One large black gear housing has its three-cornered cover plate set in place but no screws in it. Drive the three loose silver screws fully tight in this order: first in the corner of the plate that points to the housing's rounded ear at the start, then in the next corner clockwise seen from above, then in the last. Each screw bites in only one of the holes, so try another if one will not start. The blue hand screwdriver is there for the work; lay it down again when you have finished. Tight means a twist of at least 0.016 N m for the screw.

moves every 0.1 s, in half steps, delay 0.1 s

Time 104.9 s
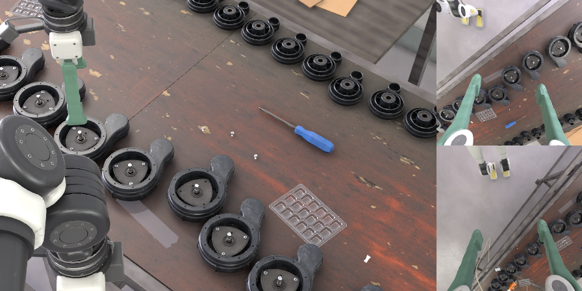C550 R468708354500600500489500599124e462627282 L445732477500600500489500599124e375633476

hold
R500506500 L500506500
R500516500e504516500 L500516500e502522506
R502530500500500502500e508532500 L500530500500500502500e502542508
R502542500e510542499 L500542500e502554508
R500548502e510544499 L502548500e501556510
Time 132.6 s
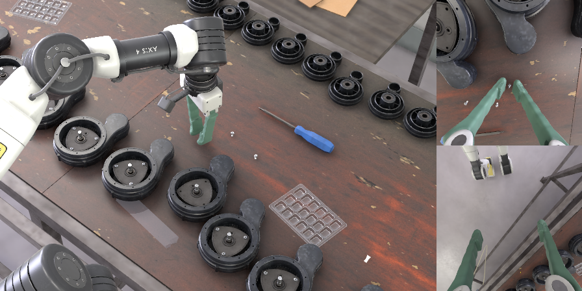C550 R469761354500600500489500599124e473679282 L501802513501600500444500583016e441711471

hold
L500500500
L500504500500510500500
L498516504500528500500
L496520504500530500500
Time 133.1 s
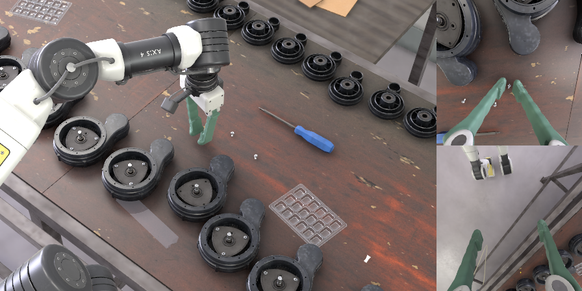C550 R469761354500600500489500599124e473679282 L501803514500600500446500584016e442712470

L498516502
L500512500
L500510500
L500510500
hold
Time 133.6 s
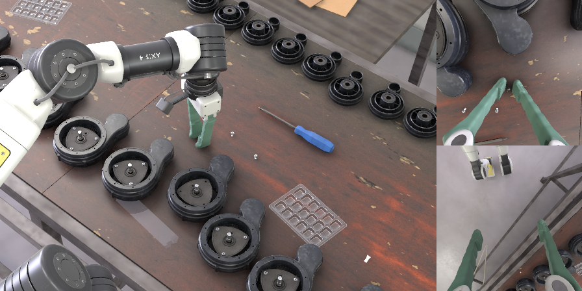C550 R468761354500600500489500599124e473679282 L501806514500600500455500589016e442713471

hold
L500512500500500500494
L500514500500500500492
hold
hold
hold
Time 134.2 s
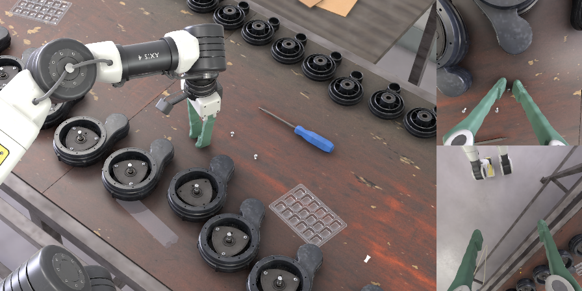C550 R468761354500600500489500599124e473679282 L501806514500600500455500589011e442713471

hold
hold
L500508502
L500504502
L500500502
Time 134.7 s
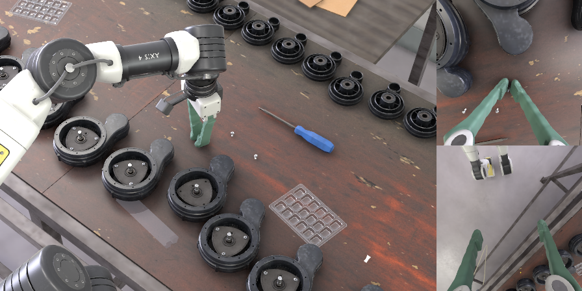C550 R468761354500600500489500599124e473679282 L501806514500600500455500589007e441712471

L500496502
hold
hold
hold
hold
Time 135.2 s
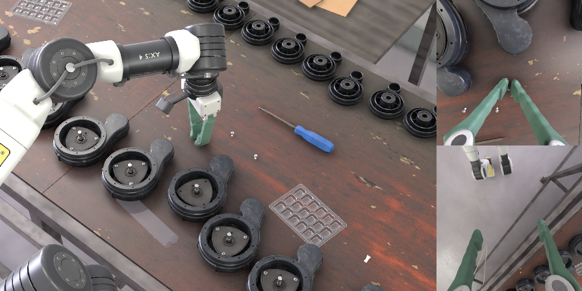C550 R468761354500600500489500599124e473679282 L501806514500600500455500589007e442712471

L502500504500536500500
L504500508500572500500
L505498510500584500500
L507498512500584500500
L507500512500584500500
